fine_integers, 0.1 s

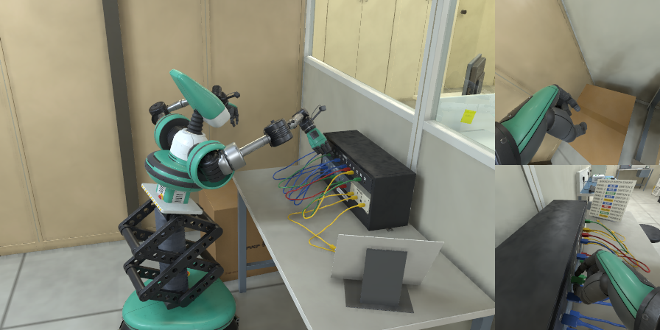R 698 -210 952, 57 -18 -80, -38 -92 -6, 3, tips 9 37 122, 15 67 126, 7 45 64, -10 42 56, -22 42 52. L 490 345 963, 14 -17 -98, -76 -65 0, 14, tips 15 -27 124, 15 -68 126, 6 -43 74, -10 -40 66, -21 -39 59. Base. Camera -604 -1747 1776, 45 80 -41, 87 -49 0
69761,-20973,95171,28595,-5911,9634,343,887,3741,12196,1503,6718,12607,656,4451,6356,-1019,4239,5630,-2238,4170,5154,48984,34495,96275,27505,-12736,3057,1378,1505,-2659,12403,1513,-6761,12561,646,-4313,7428,-1006,-3991,6584,-2146,-3853,5941,0,0,0

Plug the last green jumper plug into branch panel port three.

69801,-20891,95128,28601,-5899,9636,1418,1557,2478,12455,1503,6597,12547,655,4353,6899,-1021,4096,6133,-2186,4033,5665,49012,34495,96286,27502,-12736,3054,1386,1515,-2639,12406,1496,-6788,12553,640,-4323,7449,-1009,-3993,6554,-2121,-3853,5941,-24,-5,-4
